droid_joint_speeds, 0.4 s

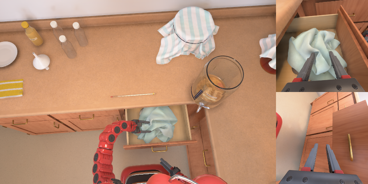R joints 21 -11 12 17 118 -20 -27, 262 -109 688, 68 57 -46, 56 0 83, 28. L joints -19 3 19 20 84 -26 101, 483 -31 819, 3 -75 -66, -100 -4 0, 50. Torso joints 780. Camera 230 54 2251, 33 -2 -94, -7 -100 0

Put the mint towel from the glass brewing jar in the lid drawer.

[0.00, 0.00, 0.00, 0.00, 0.00, 0.00, 0.00, 0.65, 0.56, 0.05, 0.04, 0.08, 0.41, -0.16, 0.08, 0.37, 0.001]
